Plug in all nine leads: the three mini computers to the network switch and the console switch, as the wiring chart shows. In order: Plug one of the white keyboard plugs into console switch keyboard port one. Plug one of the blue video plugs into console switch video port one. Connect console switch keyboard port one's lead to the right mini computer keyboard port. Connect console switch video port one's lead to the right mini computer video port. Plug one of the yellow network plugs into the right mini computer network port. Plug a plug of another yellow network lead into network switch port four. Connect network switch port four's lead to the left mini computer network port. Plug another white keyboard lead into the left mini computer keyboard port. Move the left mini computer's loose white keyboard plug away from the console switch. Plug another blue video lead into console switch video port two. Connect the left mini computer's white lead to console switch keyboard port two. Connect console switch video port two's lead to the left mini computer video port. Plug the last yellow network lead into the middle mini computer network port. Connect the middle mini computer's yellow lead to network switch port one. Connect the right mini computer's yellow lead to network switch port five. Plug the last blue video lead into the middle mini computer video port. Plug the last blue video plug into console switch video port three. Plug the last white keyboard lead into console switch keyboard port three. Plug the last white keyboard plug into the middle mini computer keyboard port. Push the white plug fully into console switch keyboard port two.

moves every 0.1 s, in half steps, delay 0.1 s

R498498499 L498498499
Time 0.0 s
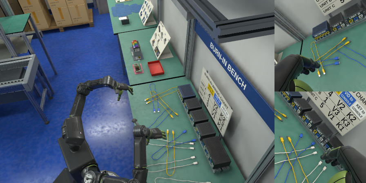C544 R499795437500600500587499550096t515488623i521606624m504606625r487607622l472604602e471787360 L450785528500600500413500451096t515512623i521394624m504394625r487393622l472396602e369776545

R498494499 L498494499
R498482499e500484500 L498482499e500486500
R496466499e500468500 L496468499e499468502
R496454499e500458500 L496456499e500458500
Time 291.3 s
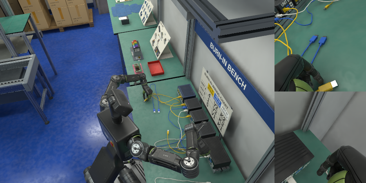C544 R582830430514599510555500416012t515528624i515566626m506543574r490540566l479539560e542768375 L489868595482597481428500569012t515472625i516435625m506457574r490460566l479461560e425796585

Lt500494499i500504500
Lt500494499i500504500
Li500505500
Lt500501500i500501500
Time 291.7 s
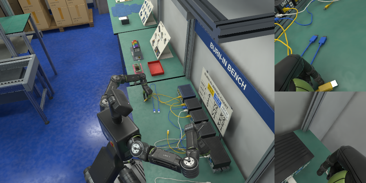C544 R582830430514599510555500416012t515528624i515566626m506543574r490540566l479539560e542768375 L489868595482597481428500569004t515466624i516439625m506457574r490460566l479461560e425796585

Lt500496498i501505498r500500499l500500499
Lt501490496i502510496m500500497r500500497l500500497
Lt501485495i502513495
Lt501487496m500500497r500500497
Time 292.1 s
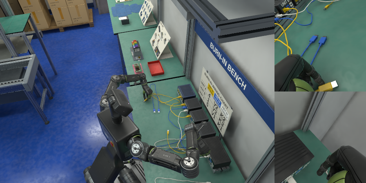C544 R582830430514599510555500416012t515528624i515566626m506543574r490540566l479539560e542768375 L489868595482597481428500569002t515465624i516441625m506457573r490460564l479460558e425796585

Lm500500497r500500497l501499498
Lm500500497l501499498
Lm500500497r500500497l501499498
L498496499t502485495i503514495m500500497r500500497l500500498
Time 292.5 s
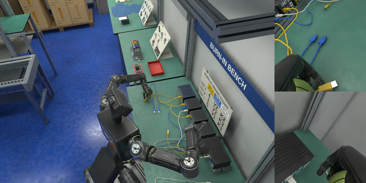C544 R582830430514599510555500416012t515528624i515566626m506543574r490540566l479539560e542768375 L489868595482597481428500569001t515465624i516441625m506456569r490460561l479460555e425796585

L498490499t502480493i503519493m500500497l500500498
L499482497500502500500t502480492i503519492m500500497r500499497l500500498
L499470497500512500500t502480492i503520492m500500497l500499498
L499462497500528500500
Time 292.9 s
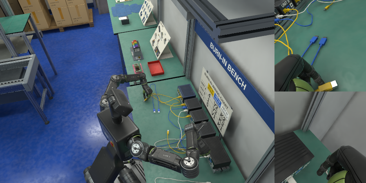C544 R582830430514599510555500416012t515528624i515566626m506543574r490540566l479539560e542768375 L489866595481597481429500570000t515464624i516441625m506456565r491459558l479459552e425795585

L502464496500548500500m500499498r499499499
L502470496499564502500
L502472496497572501500
L502472495499574502500r500498499
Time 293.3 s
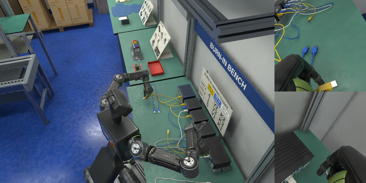C544 R582830430514599510555500416012t515528624i515566626m506543574r490540566l479539560e542768375 L489859595476597490461500592001t515464623i516441625m507455563r490458556l479459551e439794582

L501472494499574502500
L498470495499576502500
L497472497501574503500
L497472497501574503500
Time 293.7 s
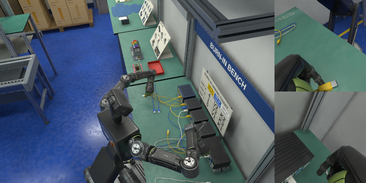C544 R582830430514599510555500416012t515528624i515566626m506543574r490540566l479539560e542768375 L489854595474596504515500599001t515464623i516441625m507455563r490457556l479459551e450791578

L497472497501574503500
L496474498501574503500e514468493
L500474500499574502500e512458492
L502476505499574502500e510458493
